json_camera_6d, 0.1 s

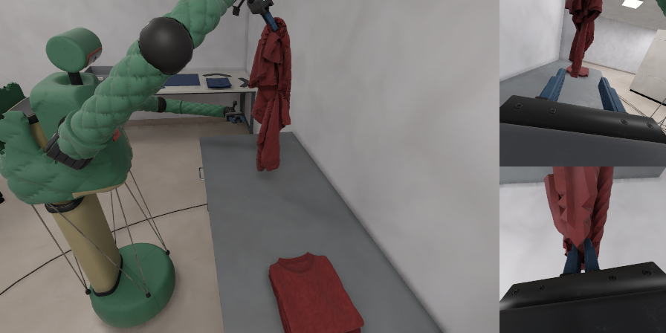R 92 -542 978, 58 57 58, -37 -45 81, 8. L -71 -299 1636, 36 44 -82, -93 17 -32, 59. Base. Camera 1814, 5 -81 -58
{"right": {"position": [0.092, -0.542, 0.978], "rotation": [-0.723, 0.689, 0.057, -0.368, -0.453, 0.812], "gripper": 0.008}, "left": {"position": [-0.071, -0.299, 1.636], "rotation": [0.001, -0.884, -0.468, -0.933, 0.168, -0.320], "gripper": 0.059}, "base": [0.000, 0.000, 0.000]}

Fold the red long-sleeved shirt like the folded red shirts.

{"right": {"position": [0.090, -0.544, 0.978], "rotation": [-0.722, 0.689, 0.063, -0.363, -0.454, 0.814], "gripper": 0.005}, "left": {"position": [-0.072, -0.300, 1.636], "rotation": [0.000, -0.884, -0.468, -0.933, 0.169, -0.319], "gripper": 0.059}, "base": [0.000, 0.000, 0.000]}
